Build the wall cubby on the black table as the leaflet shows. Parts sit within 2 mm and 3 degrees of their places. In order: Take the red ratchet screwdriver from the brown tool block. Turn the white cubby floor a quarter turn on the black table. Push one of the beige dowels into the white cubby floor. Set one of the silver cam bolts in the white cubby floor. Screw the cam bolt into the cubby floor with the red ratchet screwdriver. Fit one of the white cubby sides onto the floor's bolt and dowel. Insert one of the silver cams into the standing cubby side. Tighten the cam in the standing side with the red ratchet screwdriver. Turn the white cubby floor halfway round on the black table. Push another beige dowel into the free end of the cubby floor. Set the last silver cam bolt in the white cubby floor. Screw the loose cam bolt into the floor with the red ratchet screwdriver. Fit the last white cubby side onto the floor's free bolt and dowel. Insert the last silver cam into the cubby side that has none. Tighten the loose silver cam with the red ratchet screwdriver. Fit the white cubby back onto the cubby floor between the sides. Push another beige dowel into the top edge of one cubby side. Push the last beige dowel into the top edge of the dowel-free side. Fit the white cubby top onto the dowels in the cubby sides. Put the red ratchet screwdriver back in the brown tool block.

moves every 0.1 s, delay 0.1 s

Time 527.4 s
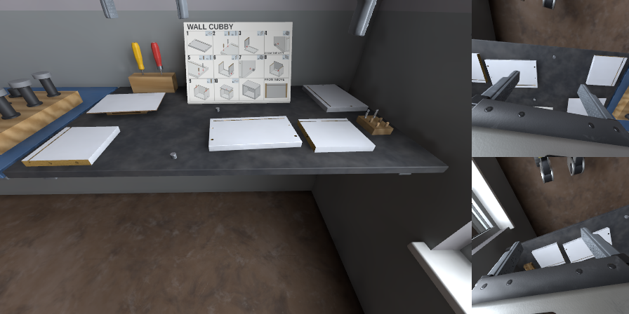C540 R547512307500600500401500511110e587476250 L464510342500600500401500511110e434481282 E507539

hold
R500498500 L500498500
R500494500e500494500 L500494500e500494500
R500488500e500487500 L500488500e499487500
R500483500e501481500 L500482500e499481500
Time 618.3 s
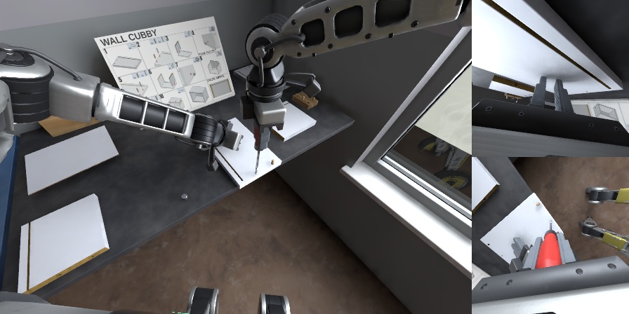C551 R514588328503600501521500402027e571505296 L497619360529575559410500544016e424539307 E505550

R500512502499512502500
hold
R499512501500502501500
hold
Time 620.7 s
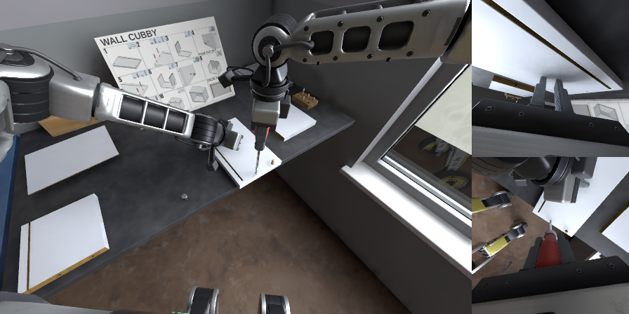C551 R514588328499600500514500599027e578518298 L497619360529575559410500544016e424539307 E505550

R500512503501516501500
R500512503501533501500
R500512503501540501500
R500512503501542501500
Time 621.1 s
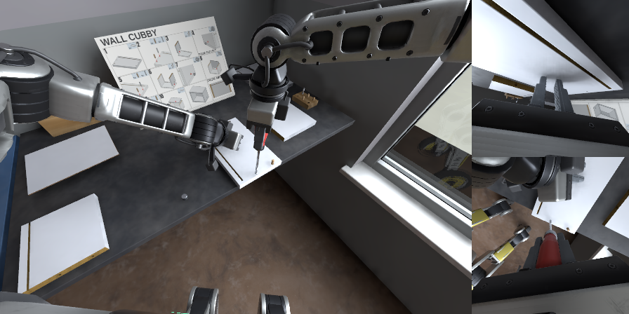C551 R514588328499600501535500594026e578517298 L497619360529575559410500544016e424539307 E505550

R500512503501543501500
R500512503500541501500e498497500
R500512503500532501500
R500512502501522501500
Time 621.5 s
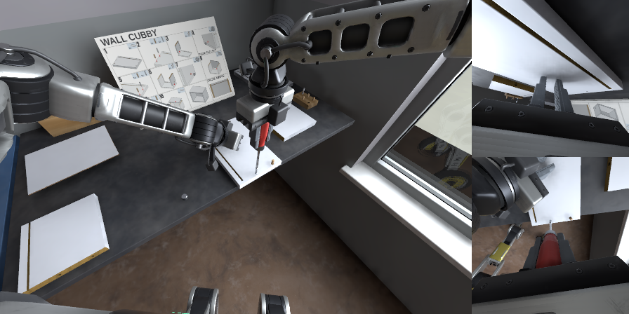C551 R514588328500600501581499559026e577515298 L497619360529575559410500544016e424539307 E505550

R500512502501517501500
R501512502500516502500
R500502503499496500500 L500502502500500500500
hold
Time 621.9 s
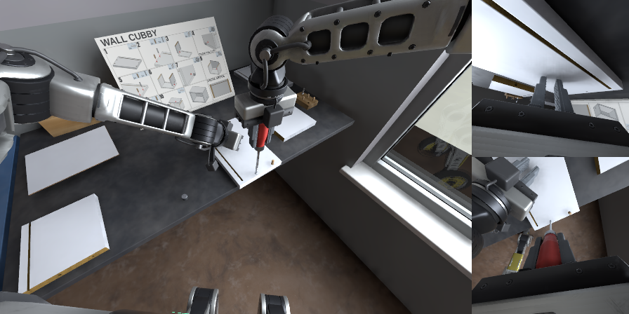C551 R514588328500600502593499538027e577514298 L497619360529575559410500544016e424539307 E505550

hold
hold
hold
R500494500500497500500 L500493500
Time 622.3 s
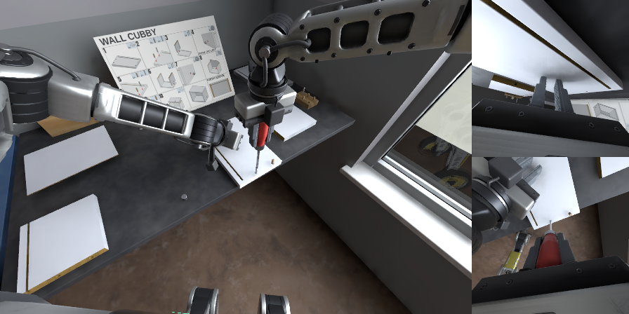C551 R514588328501600501589499545027e576514297 L497619360529575560410500544016e424539306 E505550

R500485500500494500500 L500483500
R500472500500495500500 L500470500
R504468498500497500500 L500467499
R521483492498497502500 L500478499
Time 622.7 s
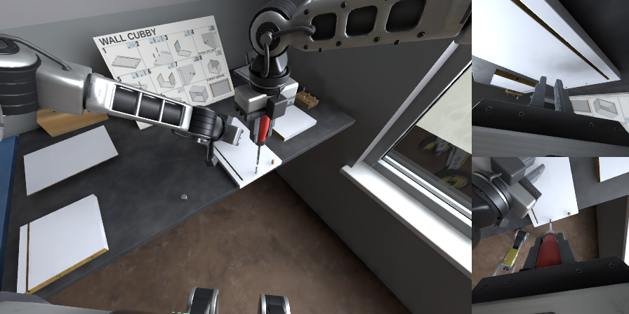C551 R514584328501600501587499550026e577512296 L497614360529575560410500544017e422534305 E505550

R540506484496496504500
R552523479495496505500
R556530477495495505500e552518474
R557533475494495505500e550520469
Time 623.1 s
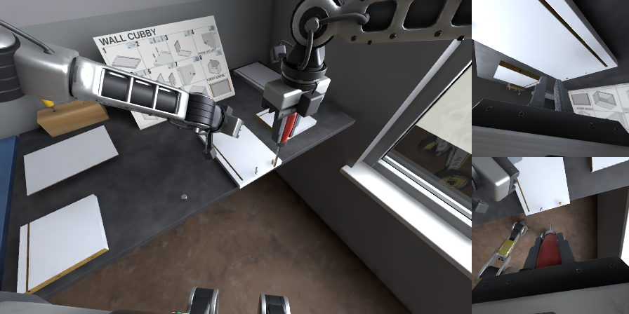C551 R528581322496600497584505555026e593513289 L497606359529575559410500544017e421530305 E505550

R557532476494495505500e547522465
R558532476494495505500e542523462
R558532476495494505500e536521460
R557532476495494504500
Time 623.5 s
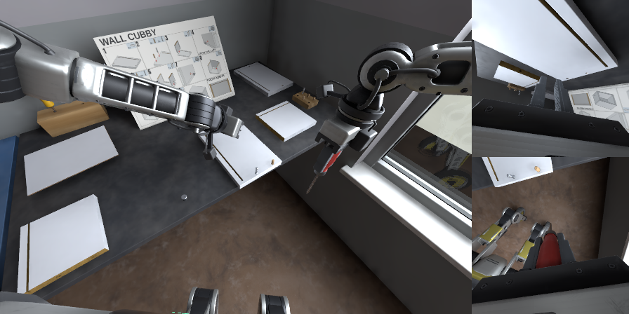C551 R553595312489599488578516560026e613522275 L497606359529575559410500544017e421531305 E505550

R555531477495495504500
R548527480495496504500
R538521484496496503500
R521511491
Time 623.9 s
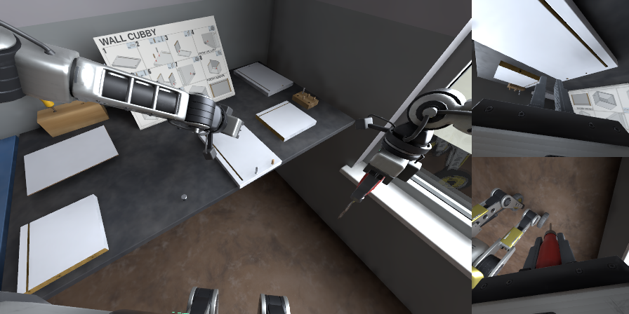C551 R574607304484597481573525564026e625530259 L497606359529575559410500544017e421531305 E505550

R507504497
R500500500500500500500
L500500500
R500500501
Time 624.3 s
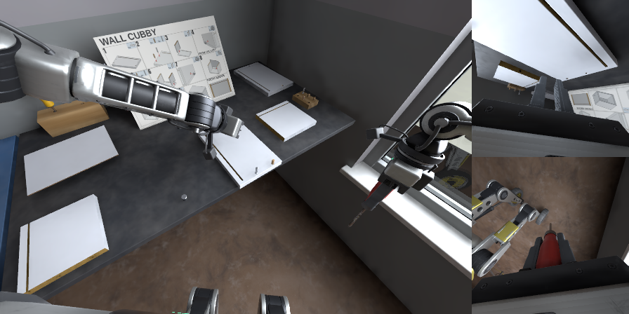C551 R582611301482596478570528565026e626532256 L497606359529575560410500544017e421531305 E505550

B501500493
B504500482
B507500469
R501500500 B509500457
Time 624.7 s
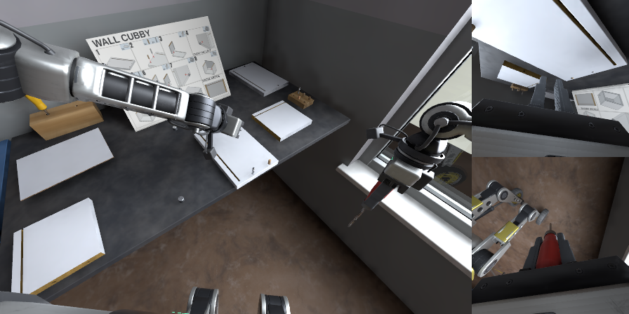C551 R582611301482596478571528565026e626532257 L497606359529575560410500544017e420531304 E505550

L501500500 B511499446
L502500500 B513499436
R501500499 B515499429
B516499425
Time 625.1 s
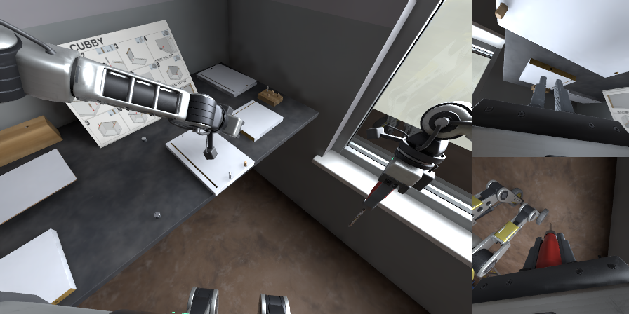C551 R582611301482596478571528565026e626532256 L497606359529575560410500544017e422530305 E505550

B516499423
B516499423
B516499424
B515499429
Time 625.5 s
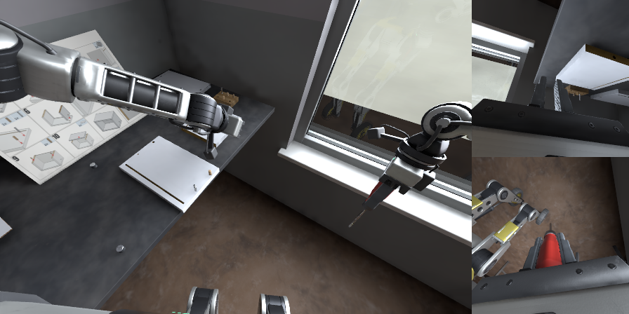C551 R582611301482596478571528565026e625532258 L497606359529575559410500544017e419531302 E505550

B513499436
B511499445
B509500455
R499500501 L499500500 B507500467
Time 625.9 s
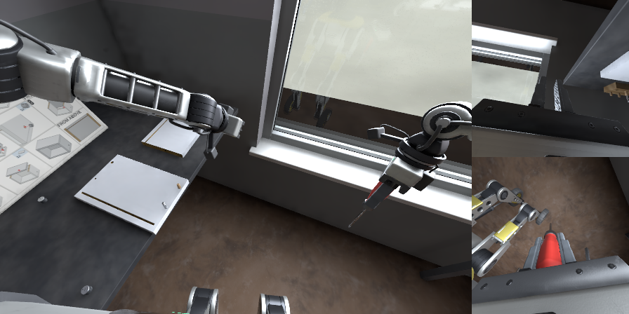C551 R582611301482596478571528565026e626532257 L497606359529575559410500544017e420531303 E505550

B505500479
hold
L499500500
R499499500
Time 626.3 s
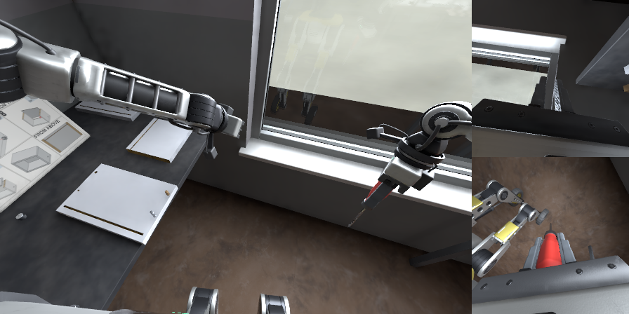C551 R582611301482596478571528565026e626532255 L497606359529575559410500544017e422531305 E505550

hold
L500500500
hold
R500500500
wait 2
L483498510500492502500
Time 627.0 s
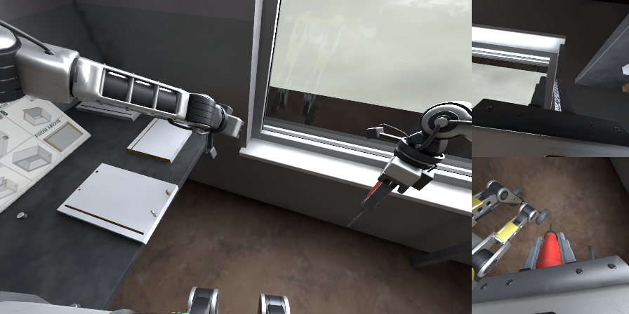C551 R581611301482596478571528565026e626532256 L497606359529575559410500544017e421531305 E505550

L464497520498483504540
L445498525494476506540
L433501523488473507540
L426504516482473506540
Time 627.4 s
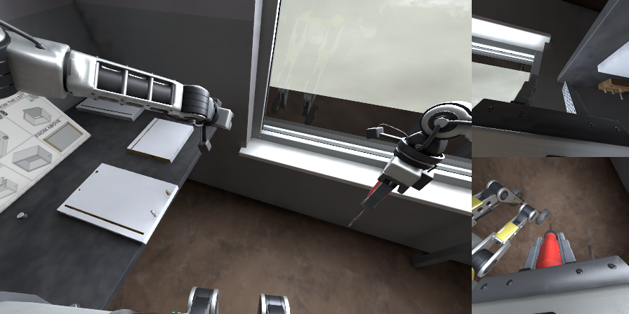C551 R582611301482596478571528565026e626532256 L483606366512578561403496525057e419529304 E505550

L425507507476475503536
L427510497471478499500
L433510490468482494500
L447509487472487492500
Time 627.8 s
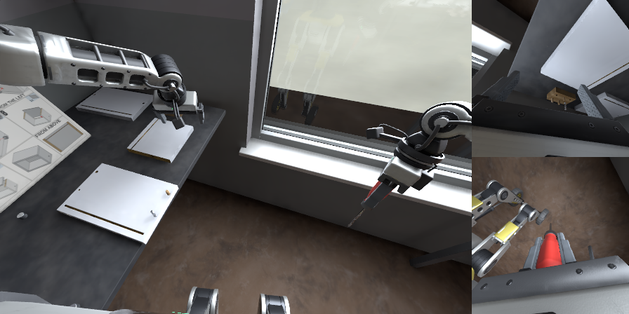C551 R581611301482596478571528565026e626532256 L455608370491592538400493493110e413528301 E505550

L464506488479492491500
L482503492488496494500
L494501497
hold
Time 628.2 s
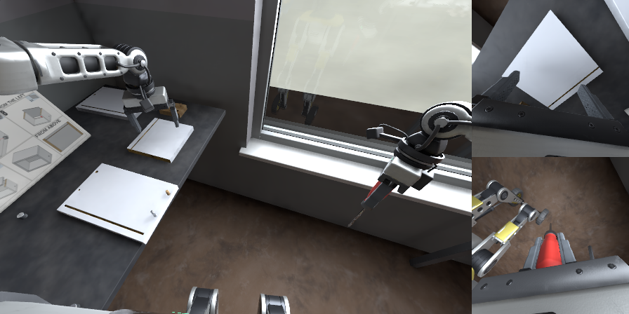C551 R582611301482596478571528565026e626532256 L435611365500600501403500477110e410534300 E505550

hold
hold
L500513500
L500525500
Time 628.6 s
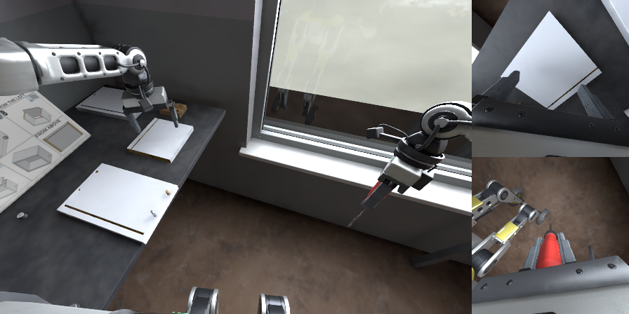C551 R582611301482596478571528565026e626532256 L435611364500600500403500477110e410534300 E505550

L500527500
L500520501
L501516500500499500500
L503515498500496500500
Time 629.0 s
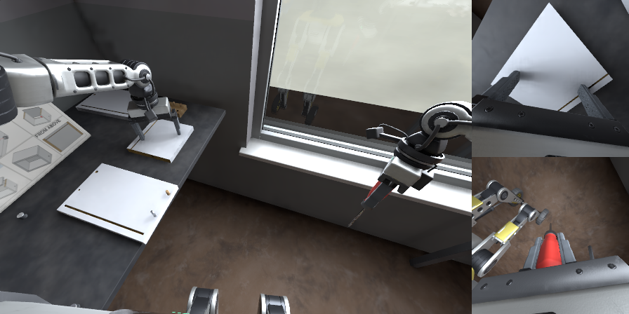C551 R582611301482596478571528565026e626532256 L435620364500600500403500477110e412539301 E505550

L509516494500488500500
L514516490499480500500
L516516487499476500500
L515516486499476500500e501500501
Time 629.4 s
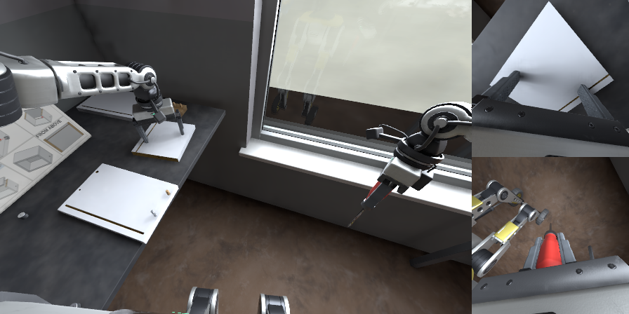C551 R581611301482596478571528565026e626532257 L438621364500600501408500462110e413539302 E505550

L516516486499476499500e502498501
L517516487499475499500
L517516487499475500500
L516516486499475500500
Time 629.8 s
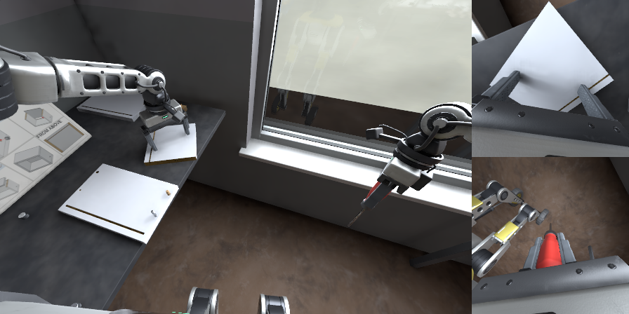C551 R581611301482596478571528565026e626532257 L444621361500600501423500436110e414536303 E505550

L516516486499475499500
L516516486499474499500
L516516486500474500500
L516516486500474500500
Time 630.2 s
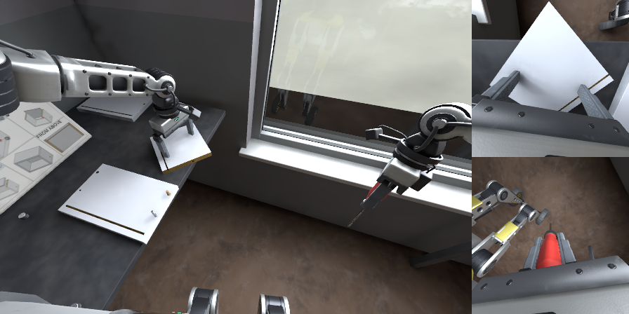C551 R581612301482596478571528565026e626532257 L452621357500600500450500414110e415535303 E505550

L512516485500475500500
L508516483500475500500
L504516481500475500500
Re500501500 L502516480500476500500e496498498
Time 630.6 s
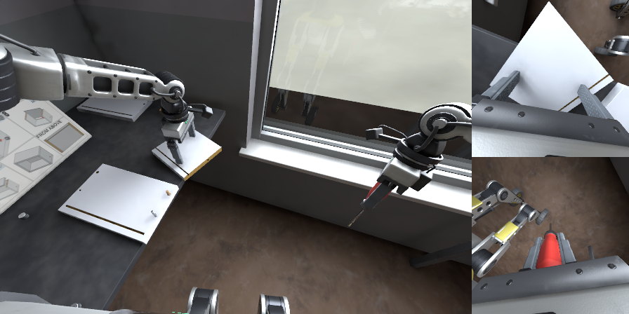C551 R581611301482596478571528565026e626532257 L459621351500600500488500401110e416533304 E505550

L501516481500477500500e496499498
L500516482500479500500e496500498
L500516487500487500500
hold
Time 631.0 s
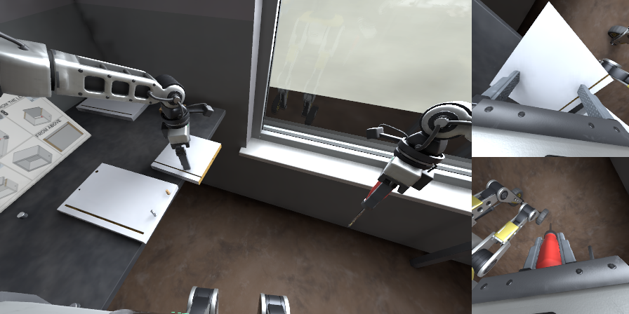C551 R581611301482596478571528565026e626532256 L461620346500600500517500402110e414530303 E505550

hold
L499510495
L498503494
L498491495
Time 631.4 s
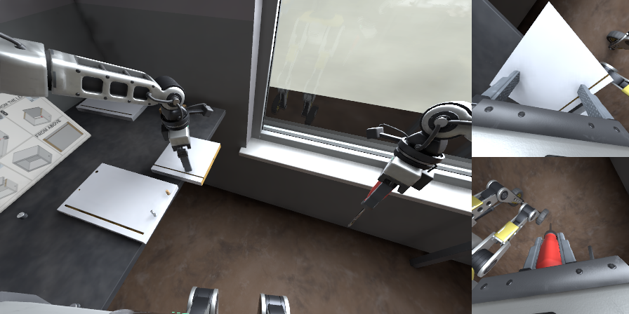C551 R581611301482596478571528565026e626532256 L461620343500600500524500403110e414529302 E505550

L499479498
L500472500
L500475500
L500485500
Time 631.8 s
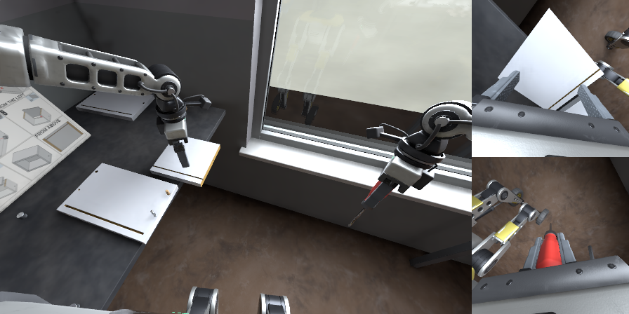C551 R581610301482596478571528565026e626532256 L461612342500600500525500403110e412525300 E505550

L500495500
hold
R500500500
B500500501
B498500506
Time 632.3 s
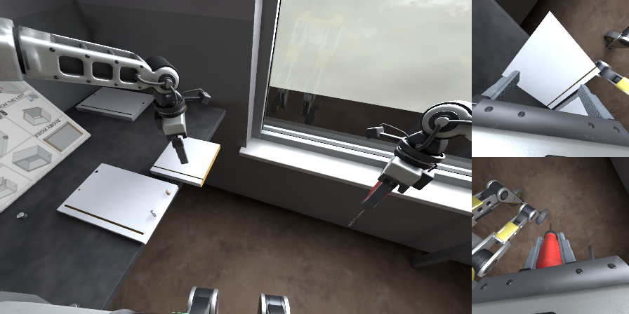C551 R582611301482596478571528565026e626532256 L461609342500600500525500403110e411523300 E505550

B494500517
B490500530
R499499500 L499500499 B487499542
B483499552
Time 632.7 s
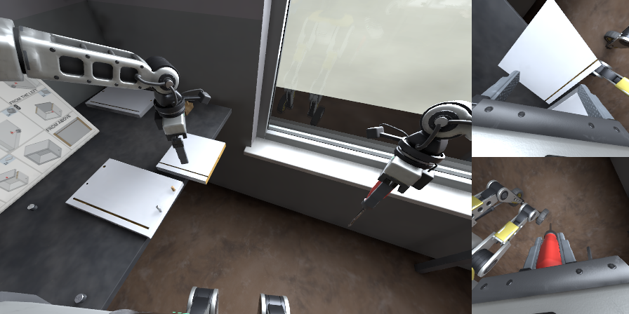C551 R581611301482596478571528565026e626532256 L461609342500600500525500403110e411523300 E505550

R499500501 L499500500 B480499561
B478499568
L499500499500499500500 B476498574
B475498578
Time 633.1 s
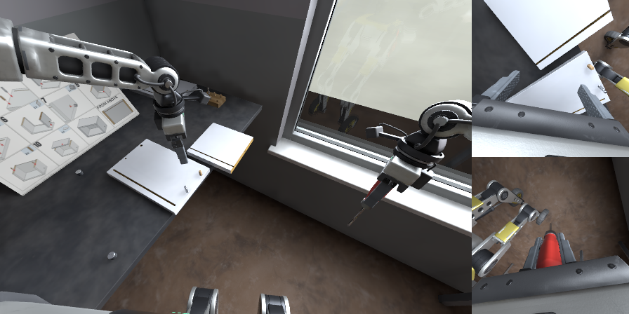C551 R581610301482596478571528565026e626532256 L460609342500600500525500403110e411523300 E505550

B475498579
L499500500 B475498578
B476498576
B477499571
